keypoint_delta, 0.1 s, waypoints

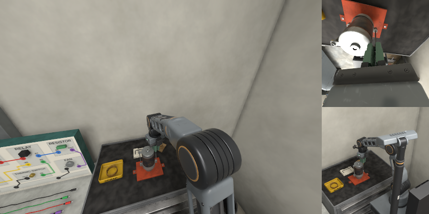R -30 495 448, 0 100 -1, 82 1 58, 7. Base. Camera 673, 0 46 89, 100 0 0

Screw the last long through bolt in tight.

R501499501495500497505500503 B501500500
